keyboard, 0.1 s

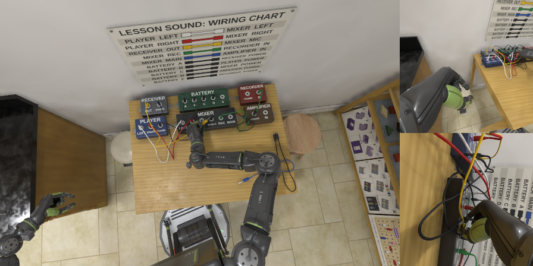R 4 1082 268, 50 62 60, -75 -4 66, 5, tips 15 33 124, 16 61 126, 6 44 74, -10 40 66, -21 39 59. L -525 932 -81, 60 79 12, 20 -1 -98, 6, tips 15 -31 125, 16 -62 125, 6 -44 75, -10 -40 66, -21 -39 59. Base. Camera 1965, 0 98 21, 100 0 0

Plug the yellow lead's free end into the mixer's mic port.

R> f1 x1
